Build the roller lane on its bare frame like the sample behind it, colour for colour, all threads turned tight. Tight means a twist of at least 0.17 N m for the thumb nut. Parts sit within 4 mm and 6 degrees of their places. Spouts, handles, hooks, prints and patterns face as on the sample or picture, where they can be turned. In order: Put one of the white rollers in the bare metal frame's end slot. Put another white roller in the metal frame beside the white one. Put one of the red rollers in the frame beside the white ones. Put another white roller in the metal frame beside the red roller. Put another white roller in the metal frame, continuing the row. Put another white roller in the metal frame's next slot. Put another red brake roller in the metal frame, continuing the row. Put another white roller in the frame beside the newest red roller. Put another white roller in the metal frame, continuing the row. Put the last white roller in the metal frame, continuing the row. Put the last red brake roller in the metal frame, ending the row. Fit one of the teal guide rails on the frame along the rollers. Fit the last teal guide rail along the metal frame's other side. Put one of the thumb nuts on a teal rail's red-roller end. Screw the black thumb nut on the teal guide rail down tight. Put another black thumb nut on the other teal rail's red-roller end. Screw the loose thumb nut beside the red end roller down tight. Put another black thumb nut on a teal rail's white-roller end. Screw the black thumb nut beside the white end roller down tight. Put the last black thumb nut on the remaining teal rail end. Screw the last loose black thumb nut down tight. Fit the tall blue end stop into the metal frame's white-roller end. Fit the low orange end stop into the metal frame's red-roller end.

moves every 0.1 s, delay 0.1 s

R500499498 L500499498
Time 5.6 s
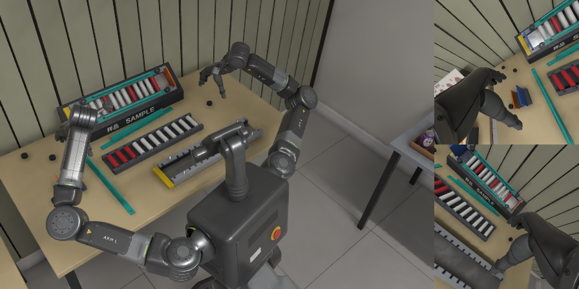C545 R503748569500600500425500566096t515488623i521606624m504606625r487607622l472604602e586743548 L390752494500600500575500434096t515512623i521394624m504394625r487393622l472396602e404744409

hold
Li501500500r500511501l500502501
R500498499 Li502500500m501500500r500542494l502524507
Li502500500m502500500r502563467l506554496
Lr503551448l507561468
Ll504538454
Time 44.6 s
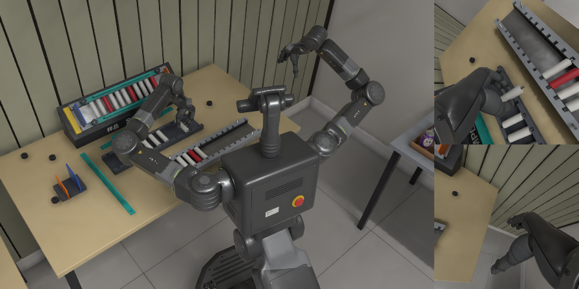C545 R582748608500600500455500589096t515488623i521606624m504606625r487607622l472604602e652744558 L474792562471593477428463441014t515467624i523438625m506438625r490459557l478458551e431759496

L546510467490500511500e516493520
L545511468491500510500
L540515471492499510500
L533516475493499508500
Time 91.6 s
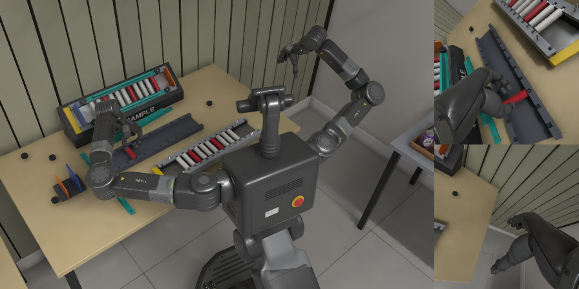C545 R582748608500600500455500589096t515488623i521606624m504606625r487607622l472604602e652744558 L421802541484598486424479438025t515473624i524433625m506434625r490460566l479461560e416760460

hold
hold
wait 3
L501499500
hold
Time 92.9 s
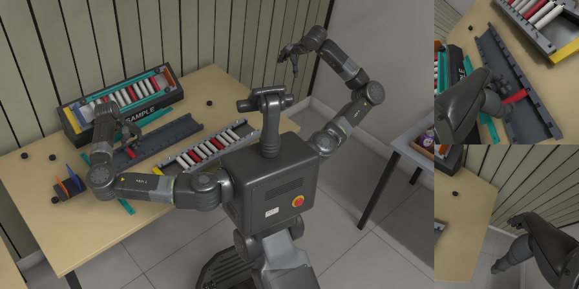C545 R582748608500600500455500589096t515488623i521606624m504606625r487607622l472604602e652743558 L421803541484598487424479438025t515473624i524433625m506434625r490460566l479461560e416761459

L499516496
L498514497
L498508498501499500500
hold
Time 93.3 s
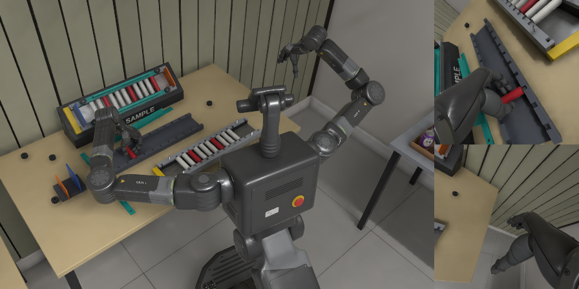C545 R582748608500600500455500589096t515488623i521606624m504606625r487607622l472604602e652743558 L420809540484598487424479438025t515473624i524433625m506434625r490460566l479461560e416763458

hold
L501499499t500497500i500502500m500502500
Lt500495500i500504500m500505500
Lt500495500i500504500
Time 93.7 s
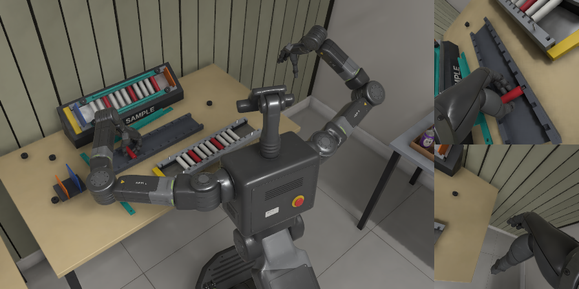C545 R582748608500600500455500589096t515488623i521606624m504606625r487607622l472604602e652743558 L420809540484598487425479437023t515472624i524434625m506435625r490460566l479461560e416763458

Lt500499500i500501500m500501500
Lt501494498i500502499m500502499r500500499l500500499
Lt501488496i499505498m499505497r500500497l500500497
L500498500t502484495i499507498m499508497l501500497
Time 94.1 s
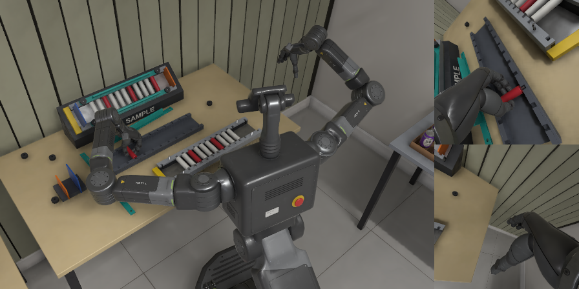C545 R582748608500600500455500589096t515488623i521606624m504606625r487607622l472604602e652743558 L420809540484598487425479437016t515468624i524437625m507437625r490460566l479461559e416763457

L501491500r500500497
L501482501r500500497l501499497
L502471501500501500500i499507498
L502465501t501486496r500500497
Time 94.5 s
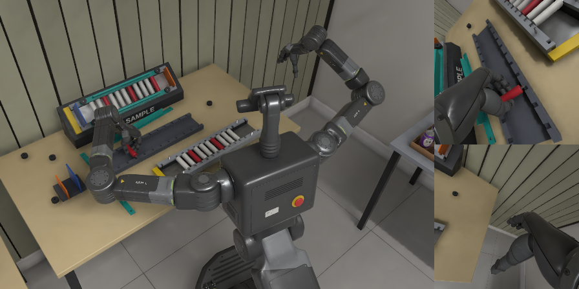C545 R582748608500600500455500589096t515488623i521606624m504606625r487607622l472604602e652743558 L421804540484598487425479438014t515467624i523438625m506438625r490460561l479460555e416761459

L502461501r500500497l500500498
L505463501e500485507
L522474506498500502500r500499497l500500498e501486512
L541489511497500504500
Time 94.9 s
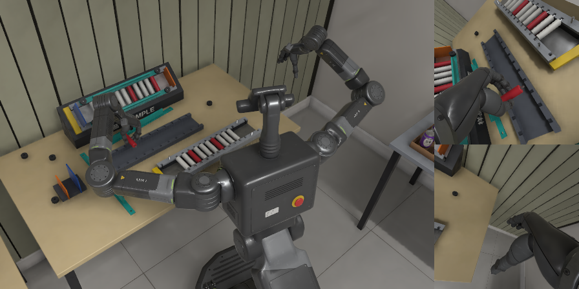C545 R582748608500600500455500589096t515488623i521606624m504606625r487607622l472604602e652744558 L424790542483598487425478438014t515467624i523438625m506438625r490460558l479460553e416756461

L556499515496500505500
L559502516496500505500t500486495r500499499l500499499
L560503516496500505500
L559503515496500505500e512494536
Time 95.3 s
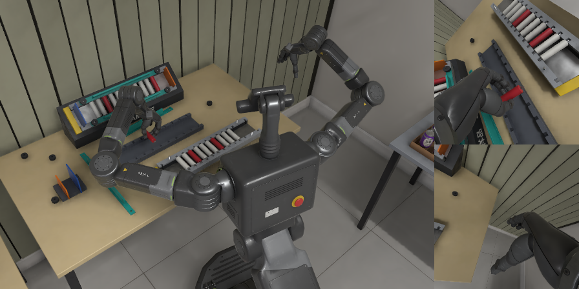C545 R582748608500600500455500589096t515488623i521606624m504606625r487607622l472604602e652744558 L443791547477596482426471439014t515467624i523438625m506438625r490459557l479459552e418755469

L560503515496500505500r499499499l500499499
L560503515496500505500
L559504515496500505500
L558504515496500505500
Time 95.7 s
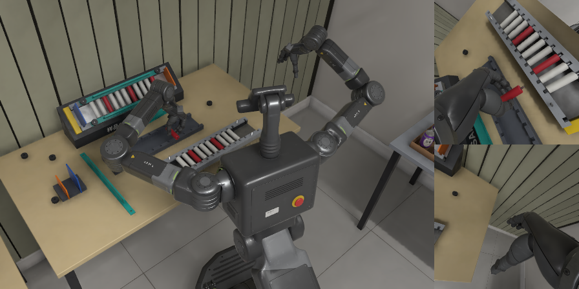C545 R582748608500600500455500589096t515488623i521606624m504606625r487607622l472604602e652744558 L466792553470592476429462441014t515467624i523438625m506438625r490458556l478458551e424753484

L559504515496500505500e532492546
L558504515496500505500e536491544
L558503515496500505500e541492544
L558503515496500505500e545494542
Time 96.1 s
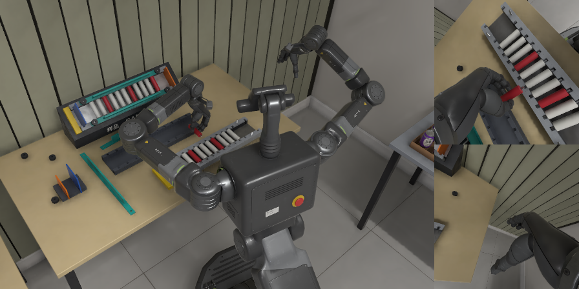C545 R582748608500600500455500589096t515488623i521606624m504606625r487607622l472604602e652743558 L489794559464588470432453444014t515467624i523438625m506438625r490458556l478458551e436751502

L558504515496500505500e549495539
L558503515497500505500e553495536
L558503515497500505500e558496533
L557505514497500504500e559498528
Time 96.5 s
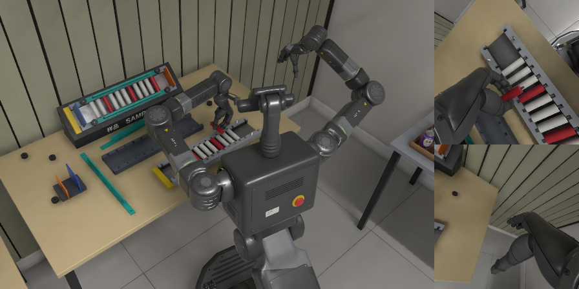C545 R582748608500600500455500589096t515488623i521606624m504606625r487607622l472604602e652743558 L512795566457584465435445447014t515467624i523438625m506438625r490458556l478458551e455748518

L552508513497501504500
L544513510497501504500
L529517507
L515517503
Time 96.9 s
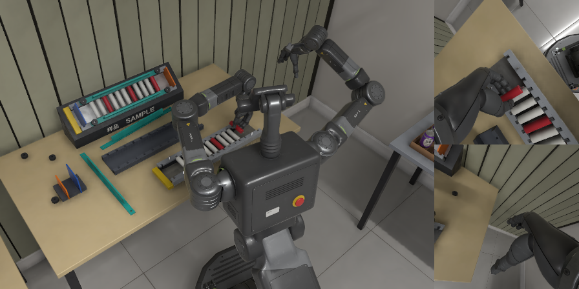C545 R582748608500600500455500589096t515488623i521606624m504606625r487607622l472604602e652743558 L531800571452579462439439450014t515467624i523438625m506438625r490458556l478458551e478749527

L504511500500500500500
hold
hold
hold
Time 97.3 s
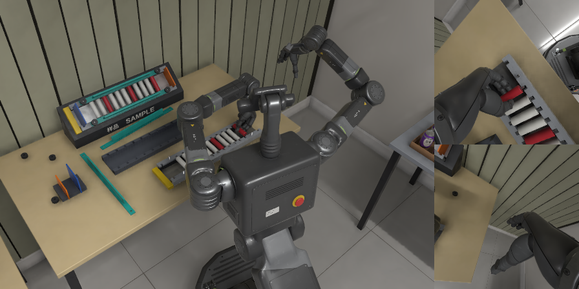C545 R582748608500600500455500589096t515488623i521606624m504606625r487607622l472604602e651743559 L534804571452579461439438451014t515467624i523438625m506438625r490458556l478458551e482751529

hold
hold
hold
L498498498
Lt500487496m500508496r500499500
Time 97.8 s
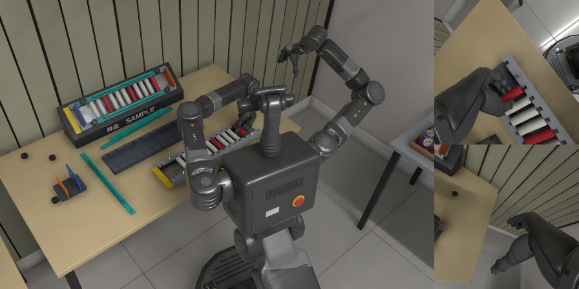C545 R582748608500600500455500589096t515488623i521606624m504606625r487607622l472604602e652743558 L534804571452579461439438451014t515467624i523438625m506438625r490458556l478458551e482751529

hold
L500499499
hold
L500500499
L499503498500499500500
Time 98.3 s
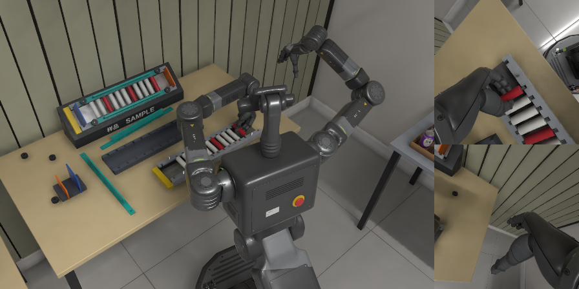C545 R582748608500600500455500589096t515488623i521606624m504606625r487607622l472604602e652743559 L533803571452579461439438451014t514467624i523438625m506438624r490457556l478458550e482751529

L498506497
L498507497500499499500
L498506498t500490497i499505499m500506498
L499504498t500497499i500502499m500502499
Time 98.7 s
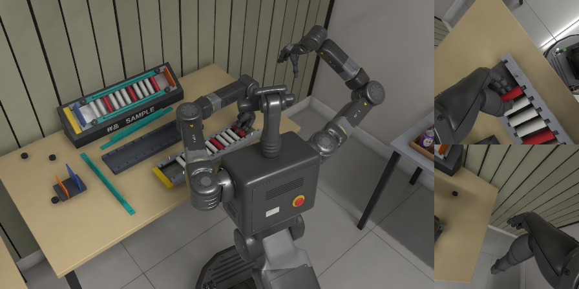C545 R582748608500600500455500589096t515488623i521606624m504606625r487607622l472604602e652743559 L533806571452579461439438450014t514467624i523438625m506438624r490457556l478458550e481753529

Lt500501500i500499500m500499500
Lt500501500m500499500
Lt500502500i500498500m500498500
Lt500502500i500498500m500497500
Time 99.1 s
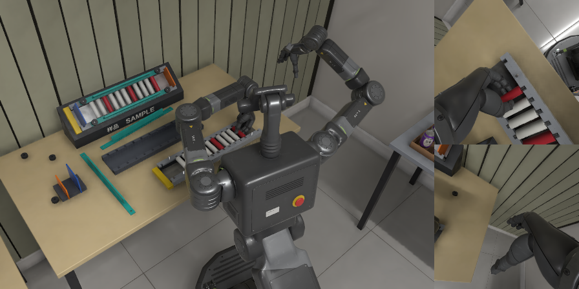C545 R582748608500600500455500589096t515488623i521606624m504606625r487607622l472604602e652743558 L533807571453579461439439450017t514469624i523437625m506437625r490457556l478458550e481753529

Lt500502500
Lt500502500m500497500
L500498499t500503500
L503493502i500501500m500496501
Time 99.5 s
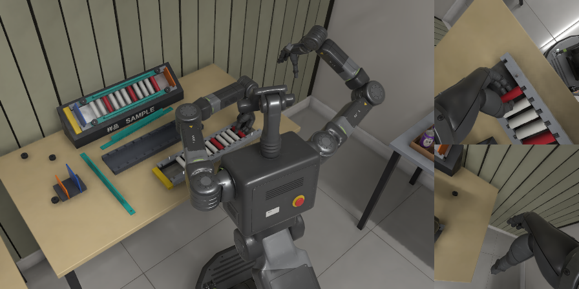C545 R582748608500600500455500589096t515488623i521606624m504606625r487607622l472604602e652743559 L533807571453579461439439450019t514469623i523435625m506437624r490457556l478458550e481753529

L505487504t500502501
L500477502i500500501m500499500r500501502l500501501
L490472495501500498500t501499501i501501501m500502501r500503510l501503509e488484496
L471476486503500496500t501498500i501500500m500501500
